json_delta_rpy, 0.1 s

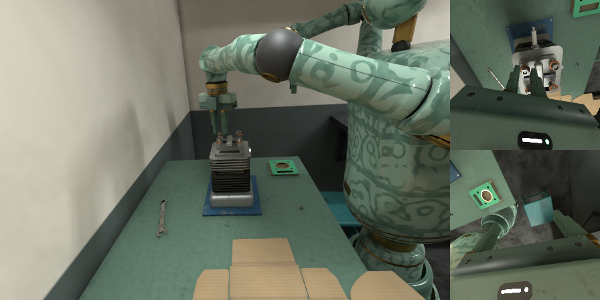R 301 -412 297, 0 0 -100, 0 -100 0, 110. L 551 -37 226, -1 -1 -100, -97 24 0, 21. Base. Camera 380 678 458, 20 -90 -38, -98 -19 -6

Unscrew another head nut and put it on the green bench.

{"left": {"rotation": {"roll": 0.0, "pitch": 0.0, "yaw": -12.8}}}
